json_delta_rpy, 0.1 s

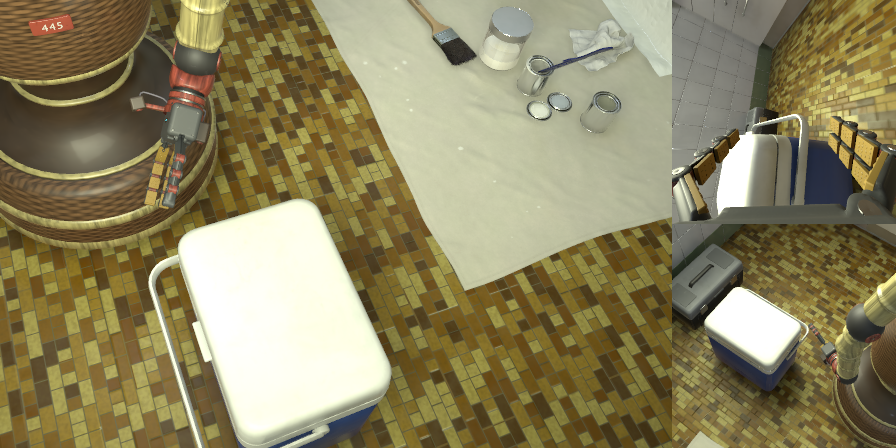R 399 85 323, 75 -48 -45, -57 -11 -82, 132. Camera 1048 61 1340, -44 26 -86, 36 93 9

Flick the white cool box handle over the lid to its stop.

{"done": true}
